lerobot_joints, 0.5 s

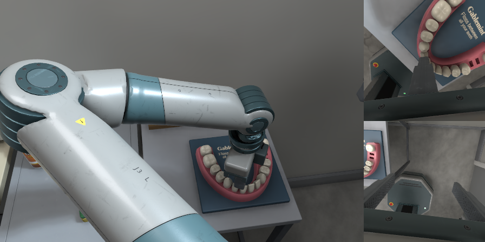R joints 104 29 -82 108 -74 101 -99, 536 -100 1024, 0 0 -100, 0 -100 0, 128. L joints 108 49 -120 133 91 -66 -36, 439 217 825, -4 -7 -100, 90 -43 0, 0. Torso joints 603. Camera 91 368 1506, 62 -2 -78, -3 -100 0
{"right_j1.pos": 103.6, "right_j2.pos": 29.2, "right_j3.pos": -81.6, "right_j4.pos": 107.5, "right_j5.pos": -74.0, "right_j6.pos": 100.5, "right_j7.pos": -99.3, "right_grip.pos": 100, "left_j1.pos": 108.5, "left_j2.pos": 48.7, "left_j3.pos": -119.9, "left_j4.pos": 132.5, "left_j5.pos": 91.4, "left_j6.pos": -66.5, "left_j7.pos": -35.6, "left_grip.pos": 0, "t1.pos": 603.0}

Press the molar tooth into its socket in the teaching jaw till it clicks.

{"right_j1.pos": 103.6, "right_j2.pos": 29.2, "right_j3.pos": -81.6, "right_j4.pos": 107.4, "right_j5.pos": -74.0, "right_j6.pos": 100.6, "right_j7.pos": -99.4, "right_grip.pos": 100, "left_j1.pos": 109.7, "left_j2.pos": 44.9, "left_j3.pos": -117.5, "left_j4.pos": 122.2, "left_j5.pos": 96.1, "left_j6.pos": -68.2, "left_j7.pos": -33.7, "left_grip.pos": 31, "t1.pos": 602.3}
